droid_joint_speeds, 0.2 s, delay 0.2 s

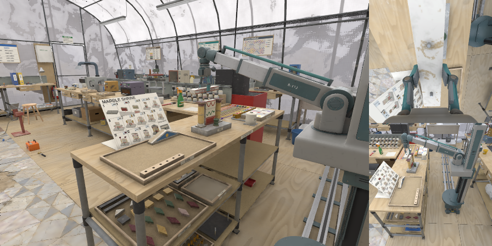R joints 0 108 147 147 -3 -108 -86, 766 -8 1157, 0 -5 -100, -100 7 0, 48. Torso joints 661. Base. Camera -16 1086 1294, 64 -72 -27, -75 -66 0

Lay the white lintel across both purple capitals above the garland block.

[0.04, -0.08, -0.010, -0.010, 0.00, 0.08, -0.04, 0.61, 0.000, 0.000, 0.000, 0.00]
